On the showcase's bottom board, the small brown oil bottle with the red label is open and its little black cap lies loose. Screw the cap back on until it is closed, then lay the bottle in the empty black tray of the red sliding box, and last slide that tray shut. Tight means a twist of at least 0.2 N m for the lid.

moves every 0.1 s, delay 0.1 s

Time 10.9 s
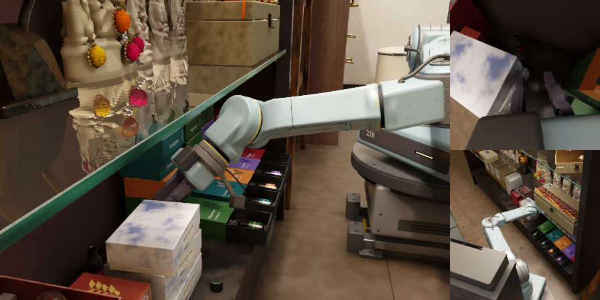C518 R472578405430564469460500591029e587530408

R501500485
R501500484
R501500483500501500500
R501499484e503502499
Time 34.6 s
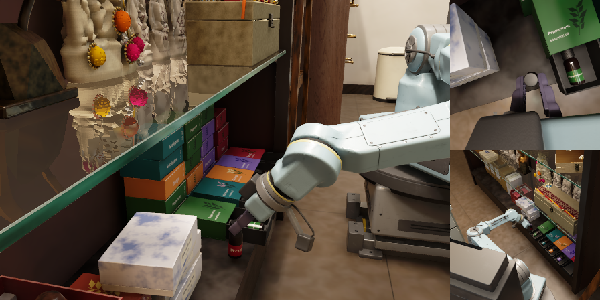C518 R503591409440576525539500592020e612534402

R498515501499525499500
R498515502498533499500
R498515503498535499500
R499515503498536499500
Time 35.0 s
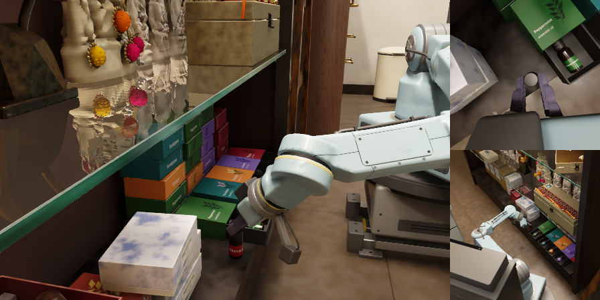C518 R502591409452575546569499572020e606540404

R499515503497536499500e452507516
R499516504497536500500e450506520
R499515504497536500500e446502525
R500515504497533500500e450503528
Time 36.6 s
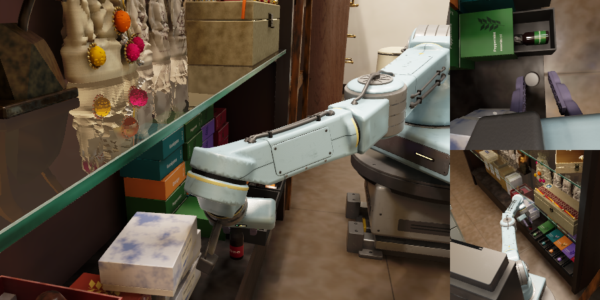C518 R501592411508576564599500488035e564539423

R494512501504487500496
R497515500506484500500
R501514499506485500500
R502510499504491500500
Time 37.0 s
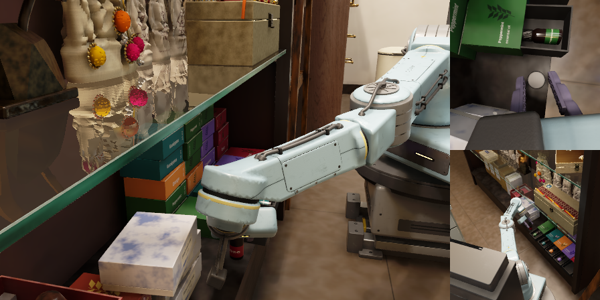C518 R500597411496572569600500506035e566543422

hold
hold
R501500500499500500469
hold
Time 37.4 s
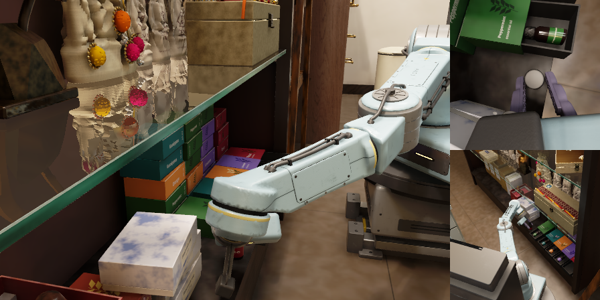C518 R500598411492570571599500512029e570545421

R500500500
hold
hold
hold
R511489499499503501500
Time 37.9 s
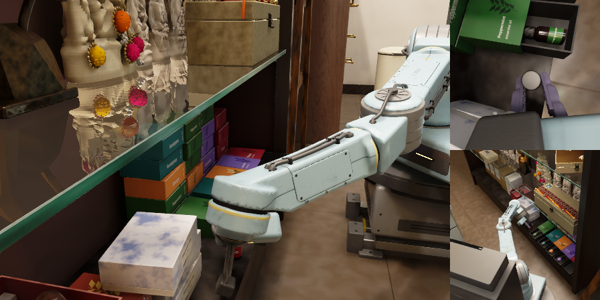C518 R500598411492571570599500512024e570545420

R524478499497506501500
R531478502495510500500
R534484509494513500500e537488479
R536487513492516501500e537490482
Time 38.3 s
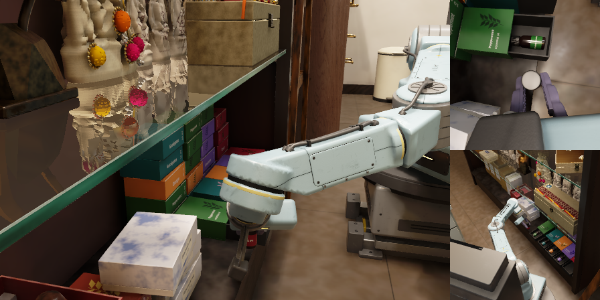C518 R509592411497574567600501503024e583540412

R539491517489520503500e537491484
R537494521488524504500e531492488
R535496522488525505500e528496491
R530498523489525506500e524496493
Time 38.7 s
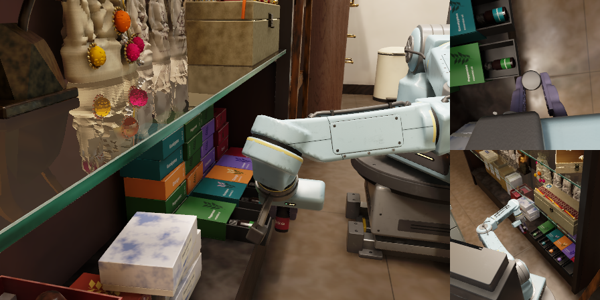C518 R524587419511584554597503474024e598536405

R525498524489524507500e519498495
R520498526490523508500e515502497
R515497527492522508500e510505499
R512499530492521508500
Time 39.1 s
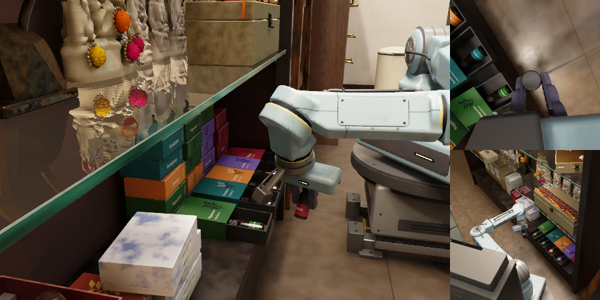C518 R535586430518593533581506441024e607536403

R508500533493520509500
R506500536495519509500
R504500538496518509500
R502500540496517508500
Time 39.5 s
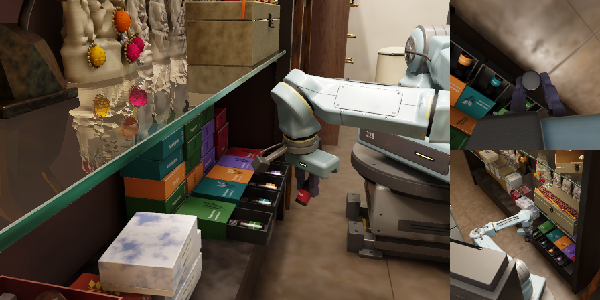C518 R539586444513598518558507419024e608540403

R501500543497517509500e483513507
R501501545498516509500e480515509
R500501545499515509500e478514510
R499500539499513507500e477505508
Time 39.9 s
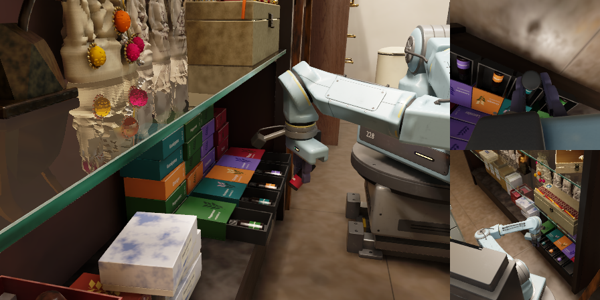C518 R540586463503599511534509406024e601545406

R500499521499507504500e486498504
R500499505500502501500
R500500500
hold
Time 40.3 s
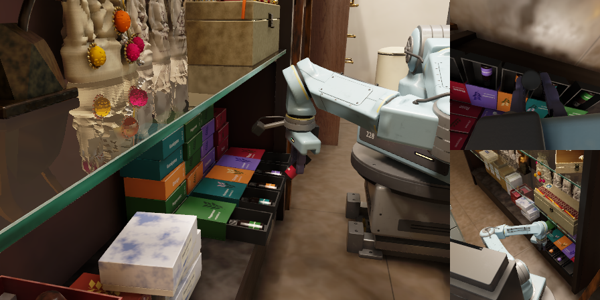C518 R540586473497600509522509403024e595546408

B498501500
B489507500
B476516500
B465524500
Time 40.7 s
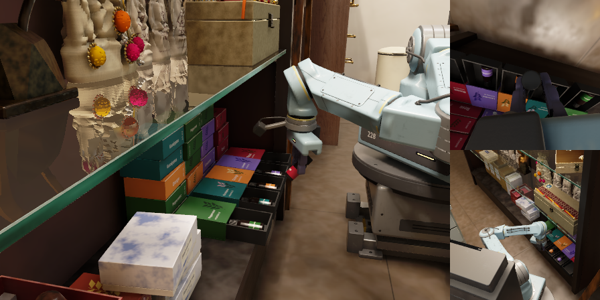C518 R542586473498600510522510403024e597546408

B458529500
B456530500
B461527500
B470520500
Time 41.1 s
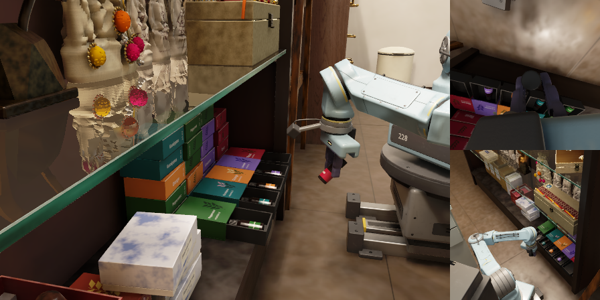C518 R562586467498600510522510403024e617546402

B484510500
hold
hold
hold
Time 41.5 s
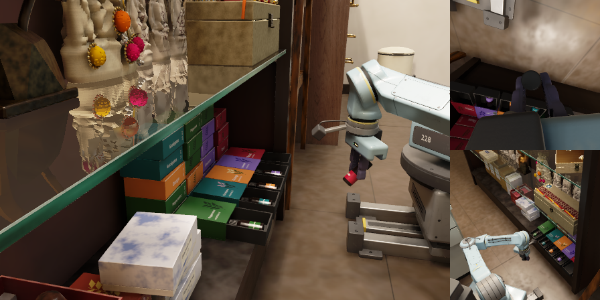C518 R572586465498600510522510403024e627546399

hold
hold
hold
R492499520500507504500
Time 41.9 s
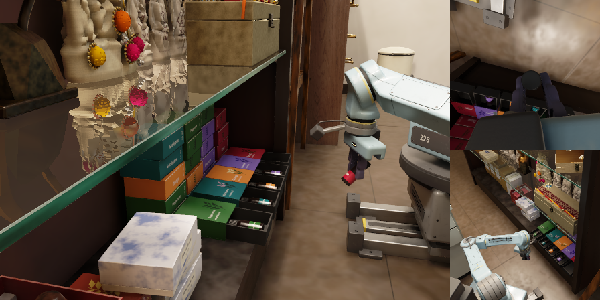C518 R571586465498600510522510403024e626546400

R483498541500514508500e461495515
R481498550500516509500e453495521
R482497549500514508500e457503522
R481497550501514508500e456497525
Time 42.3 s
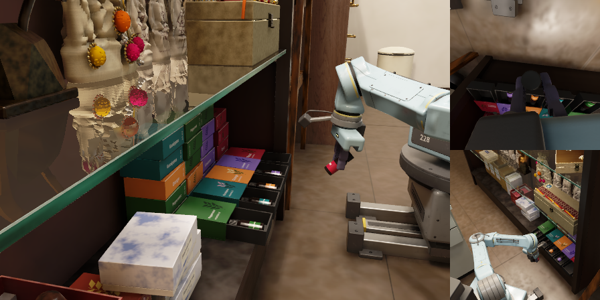C518 R564586481489599510502511401024e613545405

R480497549502513508500e458494527
R479497548502512507500e461502530
R477498547502510506500e462499532
R473500544501507505500e463492533
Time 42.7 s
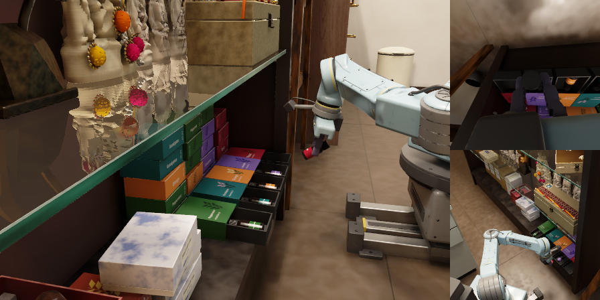C518 R555584503481597515482512402024e595545417

R471501541501505503500
R471502536501504502500
R476502528501502502500
R486501515
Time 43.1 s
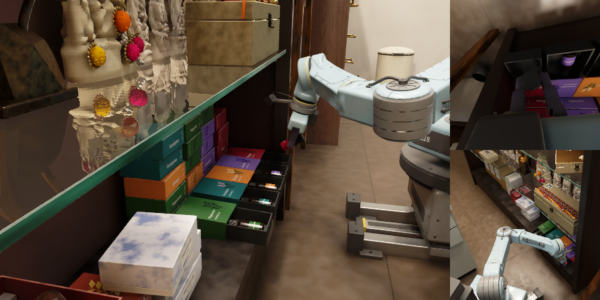C518 R543585520479596518474512404024e580543432

R495501505
R499500500500500500500
hold
R499501500
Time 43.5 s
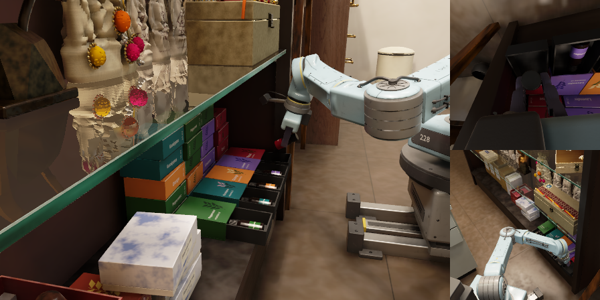C518 R541585522478596518474512404024e577544436

R497507503e498500503
R495514506500500499500e495497506
R493517507
R493517507500500499500
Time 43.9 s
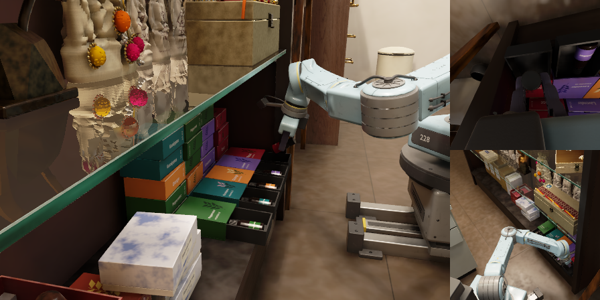C518 R539589524479596518474512404024e576543437

R493517506500500500500e497504506
R493515504500500502500e497497503
R493511503502499508500e501498497
R493508503504498513500e504501494
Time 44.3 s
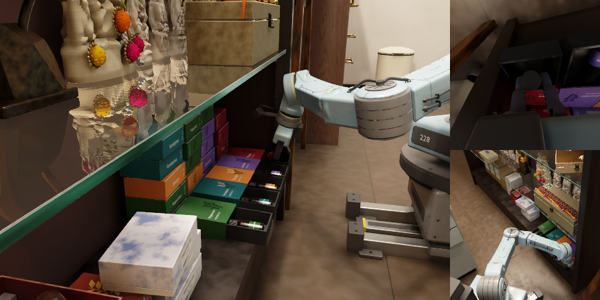C518 R536596526477596518474512404024e574545440

R494505502504498515500e506503492
R496504501504498515500e506504493
R497504502505498516500e507506492
R497505502505498516500e506507494
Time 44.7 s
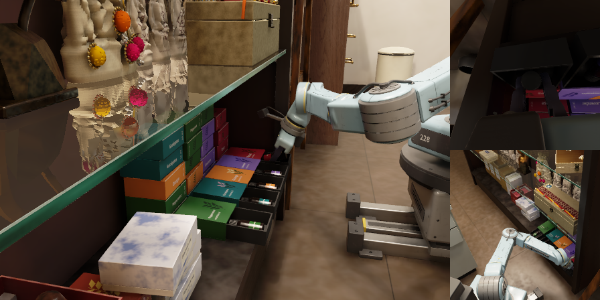C518 R534599527456587523474512404024e577546437

R497505501504498515500e506509495
R497504501504498514510e506511497
R499502501503499509506e505509498
hold
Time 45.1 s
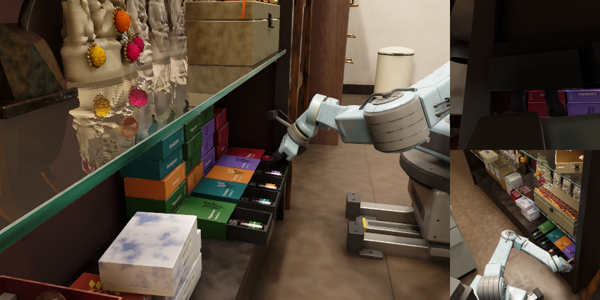C518 R532601528438573526474512404026e579549435

hold
hold
hold
R503491498e496484498
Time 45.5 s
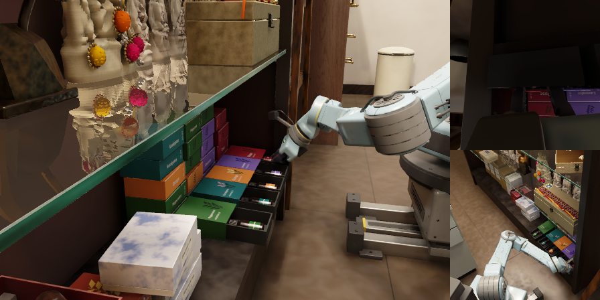C518 R532601528437573527474512404030e580550435

R507482495e492465497
R513478491499501497500e495461494
R519480489497502493490e499465492
R522486487495503489500
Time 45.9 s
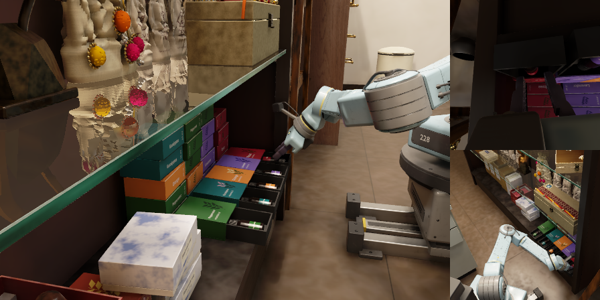C518 R537593525439575526473512404030e578539433

R523494487493503485480
R523500488492504484500
R522504489493504484470
R518514490494503486500
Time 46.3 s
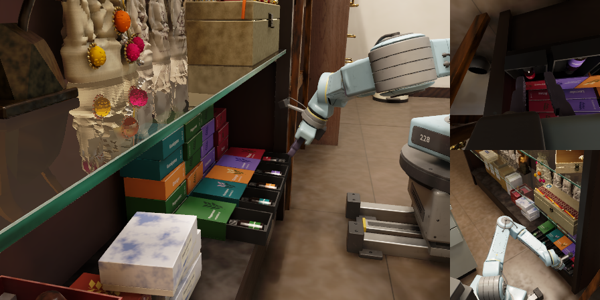C518 R547591520458588521471509405027e577523432

R511522493495502490500e497504504
R499522499497501494500
R490515503
R491508503
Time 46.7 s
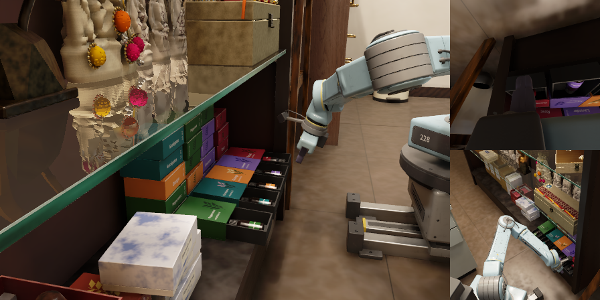C518 R549599518470594517470507405000e576522433

hold
hold
hold
R490500503501500504500
R479500506502500508500
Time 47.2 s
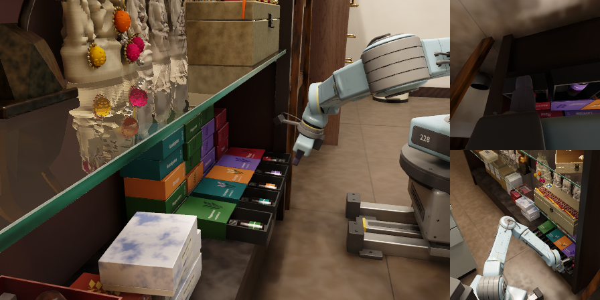C518 R548600518470594517469507405000e575523434

R475501507503500509500
R474500507503499509500
R475500507503499508500e501518500
R476500507503500508500e501518501
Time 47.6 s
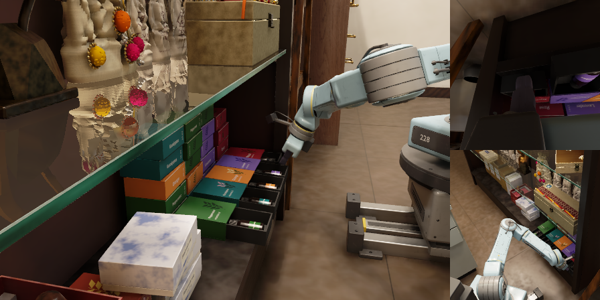C518 R538601521459589520469507405000e575528435

R479500506503500508500
R482500505502500507500
R486500504502499505500
R490500503501499504500
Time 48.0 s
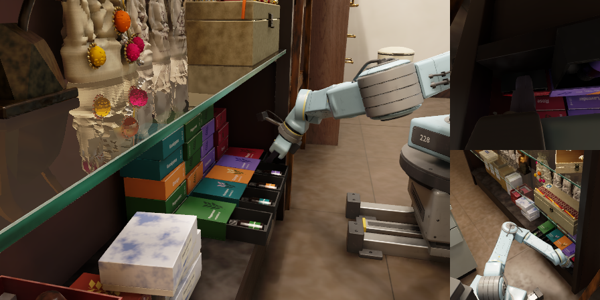C518 R528601523449583523468507405000e575535436

R495500501
hold
hold
R515498496500500499500
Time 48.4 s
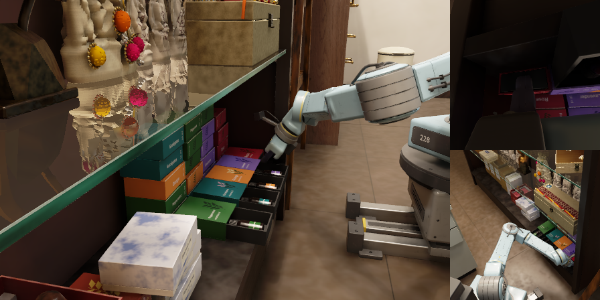C518 R526601524446581523469506405000e574536437

R530493491500500497524
R534481487500500497500e511482481
R532469484500501497540e512470481
R532465482499501497540
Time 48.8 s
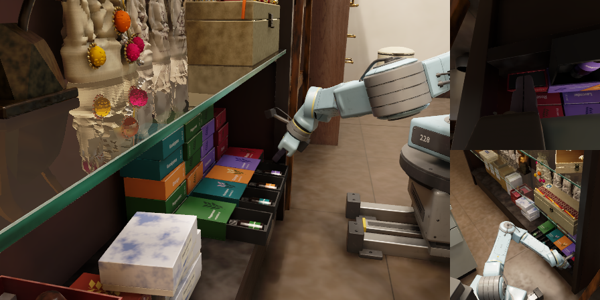C518 R536597521448582523469507405005e577532432

R531468483499500497540
R520479489499500498540e510479488
R507492496500500499527e505494494
hold
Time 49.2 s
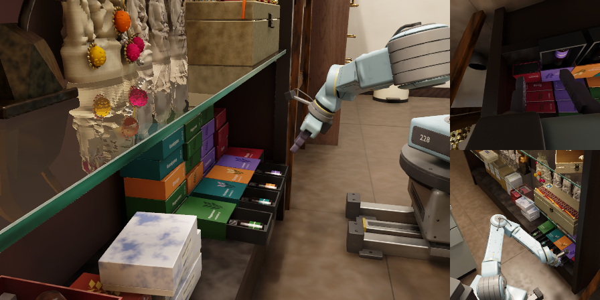C518 R548584514451584523469507405059e583519425

R500500500
hold
hold
hold
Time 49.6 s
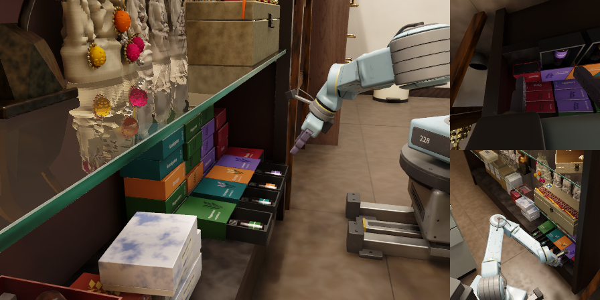C518 R548584514452584523469508405072e583519425

hold
hold
hold
hold
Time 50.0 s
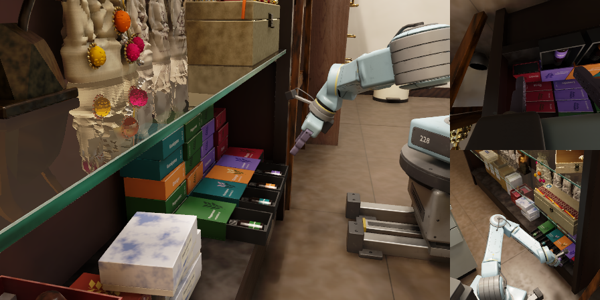C518 R548584514452584523469508405072e583519425

done
